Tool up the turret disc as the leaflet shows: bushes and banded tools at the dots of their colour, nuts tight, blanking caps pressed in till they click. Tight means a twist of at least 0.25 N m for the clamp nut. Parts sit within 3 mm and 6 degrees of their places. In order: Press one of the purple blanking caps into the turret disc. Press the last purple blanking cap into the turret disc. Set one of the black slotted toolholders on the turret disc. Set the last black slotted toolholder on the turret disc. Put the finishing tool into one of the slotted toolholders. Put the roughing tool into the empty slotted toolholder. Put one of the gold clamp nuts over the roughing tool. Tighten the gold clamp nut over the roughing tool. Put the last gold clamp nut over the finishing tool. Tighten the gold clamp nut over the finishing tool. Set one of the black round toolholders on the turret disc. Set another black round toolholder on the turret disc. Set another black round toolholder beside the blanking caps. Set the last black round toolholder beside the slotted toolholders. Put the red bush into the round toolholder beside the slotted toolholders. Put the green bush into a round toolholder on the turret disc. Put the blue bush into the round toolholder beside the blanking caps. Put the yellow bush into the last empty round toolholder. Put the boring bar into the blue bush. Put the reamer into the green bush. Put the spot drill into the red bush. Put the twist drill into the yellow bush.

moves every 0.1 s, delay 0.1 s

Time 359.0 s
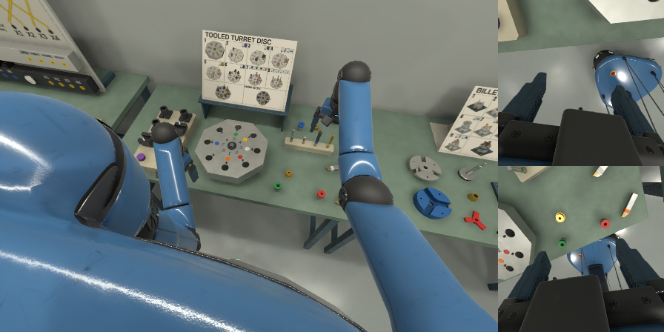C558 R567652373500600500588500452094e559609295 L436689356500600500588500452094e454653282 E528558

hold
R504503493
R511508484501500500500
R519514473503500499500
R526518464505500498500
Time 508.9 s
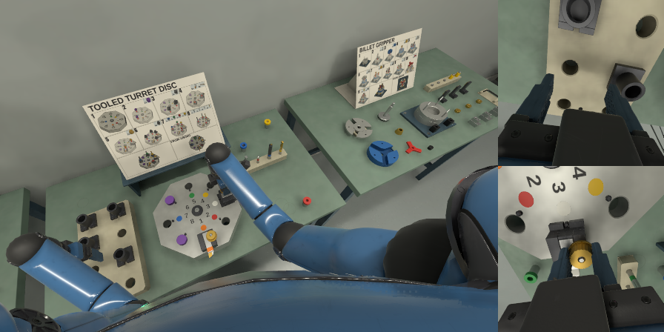C558 R475698344500600500455500589031e526647283 L365701278499600500590500544074e435654239 E489558

R501500499500548500500
R501500499500556500500
R501500498500557500500
R501500498500558500500
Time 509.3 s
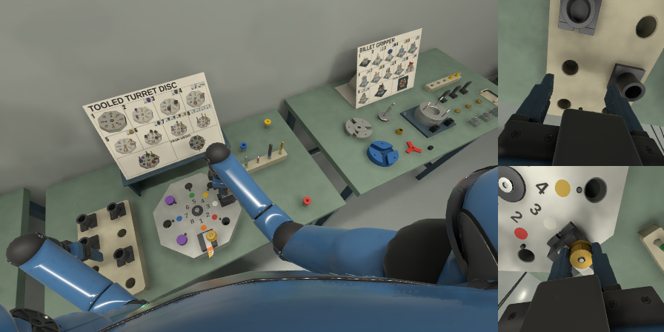C558 R476698344500600500521500598031e526647282 L365701278500600500590500544074e435654239 E489558

R501500498499558500500
R501500498499557500500
R501500498500557500500
R500500498500557500500
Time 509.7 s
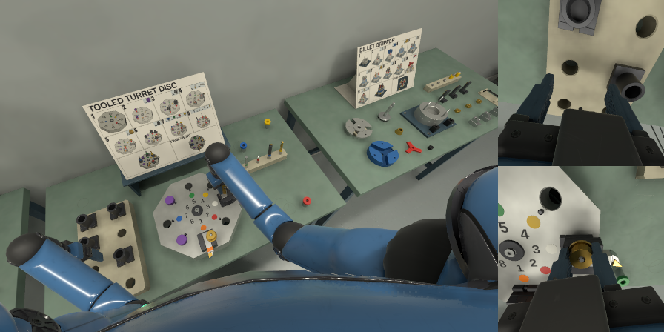C558 R476698344500600500588500547031e526647283 L365701278500600500590500544074e435654239 E489558

R500500497500557500500
R500499497500557500500
R500499497500557500500
R500499498500558501500
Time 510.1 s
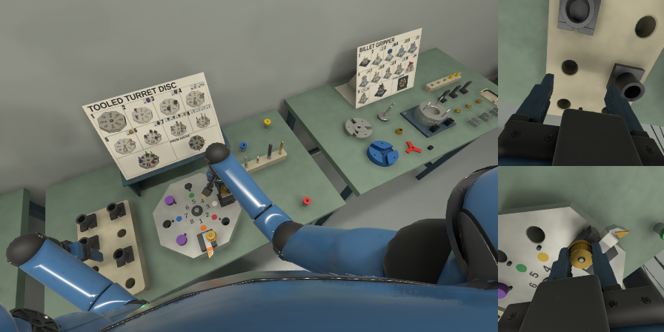C558 R476698344500600500593500463031e526647282 L365701278499600500590500544074e434654238 E489558

R500500499500554501500
R500500499500533500500
R500500499500512500500
hold
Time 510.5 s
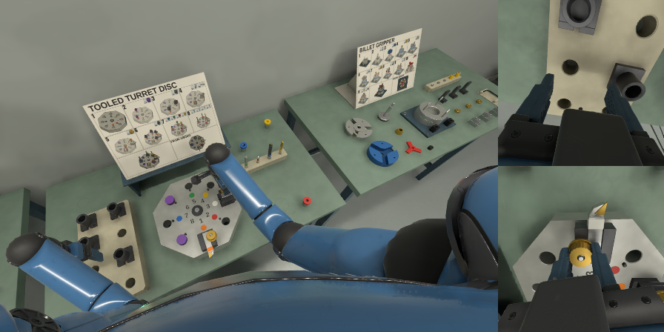C558 R475698344500600500556500417030e526647283 L365701278499600500590500544074e435654239 E489558

hold
R501500499500510500500
R501500499500516500500
R501500499500512500500
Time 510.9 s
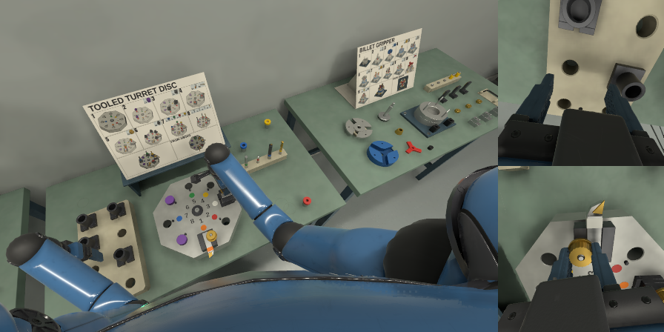C558 R475698344500600500550500413031e526647283 L365701278500600500590500544074e435654239 E489558

hold
hold
R502499499500503500515 L501499514500500500497
L501499530500500500494
